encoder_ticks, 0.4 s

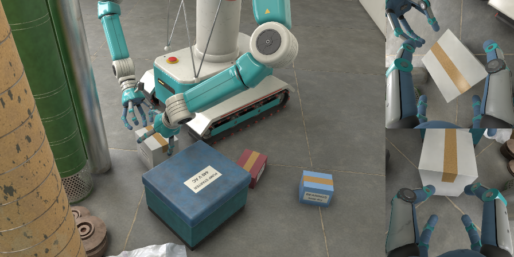R joints 59 13 -98 49 46 8 120, 386 47 97, 17 74 -65, 78 -50 -37, 66, tips 0 -40 123, 40 0 123, 0 40 123, -40 0 123. L joints 39 45 -57 79 91 -37 6, 389 189 145, -3 -61 -79, -100 6 -1, 126, tips 0 73 123, 73 0 123, 0 -73 123, -73 0 123. Torso joints 25. Camera 824 950 840, -47 -63 -61, -80 60 0
2719,2192,936,2603,2575,2140,3408,66,0,-40,123,40,0,123,0,40,123,-40,0,123,2497,2563,1402,2943,3079,1624,2119,126,0,73,123,73,0,123,0,-73,123,-73,0,123,25

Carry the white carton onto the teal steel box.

2724,2182,924,2587,2577,2148,3418,66,0,-40,124,40,0,123,0,40,123,-40,0,123,2495,2534,1408,2893,3094,1624,2077,126,0,73,123,74,0,123,0,-73,123,-73,0,123,25
